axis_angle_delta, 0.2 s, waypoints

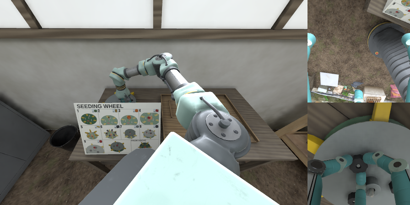R 572 -329 886, 0 0 -100, 70 72 0, 24, tips 0 -20 146, 19 6 146, -16 14 147. L 496 190 1209, 0 0 -100, 0 -100 0, 142, tips 0 82 147, 71 -41 147, -71 -41 147. Base. Head -50 46. Camera 79 -62 1444, 44 -53 -72, -77 -64 0

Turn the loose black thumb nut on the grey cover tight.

right position: 0.1 -0.1 -0.1; rotation: -0.15 0.31 -0.94 0.2; gripper: 1.0; thumb: 0.0 1.2 -0.6; index: -2.0 0.4 -0.7; middle: 1.1 -2.2 -1.0
left position: 0.0 0.0 0.0; rotation: -0.13 -0.98 -0.14 0.1
base: 0.0 0.0 0.0
head: 0.2 -0.1
